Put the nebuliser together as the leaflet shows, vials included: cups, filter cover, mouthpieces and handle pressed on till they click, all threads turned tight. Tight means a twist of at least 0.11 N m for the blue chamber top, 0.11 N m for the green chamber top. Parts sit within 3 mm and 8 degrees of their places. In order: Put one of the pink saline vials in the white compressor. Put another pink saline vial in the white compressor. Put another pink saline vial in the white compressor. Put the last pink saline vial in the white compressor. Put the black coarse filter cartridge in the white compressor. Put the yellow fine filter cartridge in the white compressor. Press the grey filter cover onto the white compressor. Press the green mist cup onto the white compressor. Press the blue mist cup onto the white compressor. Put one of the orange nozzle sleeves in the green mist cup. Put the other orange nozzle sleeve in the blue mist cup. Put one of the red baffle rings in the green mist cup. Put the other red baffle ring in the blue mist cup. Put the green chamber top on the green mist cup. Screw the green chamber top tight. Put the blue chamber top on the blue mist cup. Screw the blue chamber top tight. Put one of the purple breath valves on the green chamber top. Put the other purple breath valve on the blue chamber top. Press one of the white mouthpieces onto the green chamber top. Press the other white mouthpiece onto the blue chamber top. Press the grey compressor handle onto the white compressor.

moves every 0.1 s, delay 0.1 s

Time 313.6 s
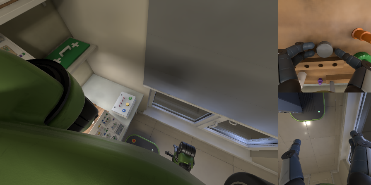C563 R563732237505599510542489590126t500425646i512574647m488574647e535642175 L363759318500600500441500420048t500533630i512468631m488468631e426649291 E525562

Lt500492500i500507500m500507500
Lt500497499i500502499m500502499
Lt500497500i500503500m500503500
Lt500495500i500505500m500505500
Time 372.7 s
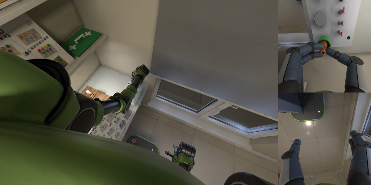C563 R563732237504599510542489590126t500425646i512574647m488574647e534642175 L495722394501600499416502554002t500510630i512492630m488491630e474645309 E525562

L499506500
L500506499
L500506499
L500505499
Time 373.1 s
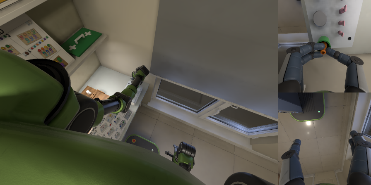C563 R563732237504599510542489590126t500425646i512574647m488574647e534642175 L495724394501600499416502554002t500510630i512492630m488491630e474645309 E525562

L500504499
L499503499
hold
hold
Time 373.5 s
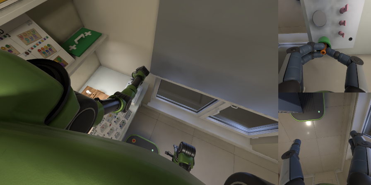C563 R563732237504599510542489590126t500425646i512574647m488574647e534642175 L495726394501600499416502554002t500510630i512492630m488491630e475645310 E525562

L500500499
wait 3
Li500501500m500501500
Lt500499500i500501500m500501500
Lt500502500i500498500m500498500
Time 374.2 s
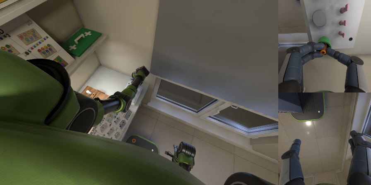C563 R563732237504599510542489590126t500425646i512574647m488574647e534642175 L495726394501600499416502554002t500510630i512492631m488490631e475645310 E525562

Lt500503500i500497500m500497500
Lt500505500i500495500m500495500
Lt500508500i500491500m500491500
Lt500507500i500492500m500493500
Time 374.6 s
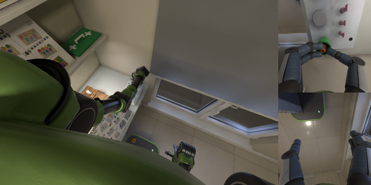C563 R563732237504599510542489590126t500425646i512574647m488574647e534642175 L495726394501600499416502554011t500515630i512487631m488486631e475645310 E525562

hold
Lt500504500
hold
Lt500501500
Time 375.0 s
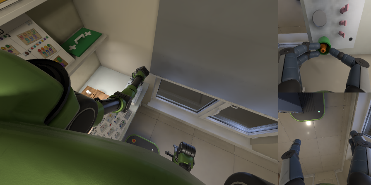C563 R563732237504599510542489590126t500425646i512574647m488574647e534642175 L495726394501600499416502554023t500521630i512481631m488481631e475645310 E525562

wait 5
L499490499
L499481499
L496468497
L490460493
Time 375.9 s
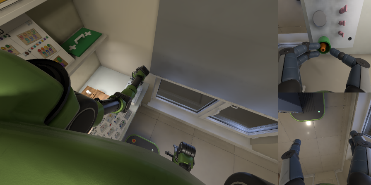C563 R563732237504599510542489590126t500425646i512574647m488574647e534642175 L495723394501600499416501554022t500521630i512481631m488481631e474646308 E525562

L477458486
L462460477500499500500
L447463469500497501500
L438465463500496501500
